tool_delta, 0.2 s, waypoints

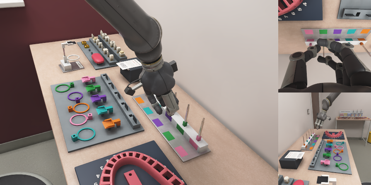R 108 452 602, 32 93 19, -40 -5 91, 24, tips 0 -25 176, 30 -12 158, 0 22 178, -30 -12 158. Base. Camera 1463, 2 56 83, 100 -4 0

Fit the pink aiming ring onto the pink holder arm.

R538534494500500503501t500500500i500499500m500500500r500500500 B500500500
